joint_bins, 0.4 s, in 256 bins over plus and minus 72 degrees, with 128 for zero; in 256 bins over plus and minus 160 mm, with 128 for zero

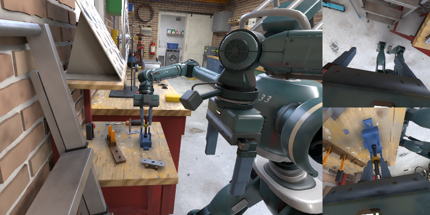R joints 113 68 -114 107 -57 68 -59, 426 -239 99, 0 50 -87, -100 -1 0, 22. L joints -11 126 35 123 -50 86 -133, 320 266 227, 0 0 -100, 0 -100 0, 110. Torso joints 302. Base. Camera 491 575 444, -15 -94 -32, -99 13 6

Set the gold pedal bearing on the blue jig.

118 128 127 128 123 120 125 0 128 128 128 129 127 127 128 255 130 128 128 128
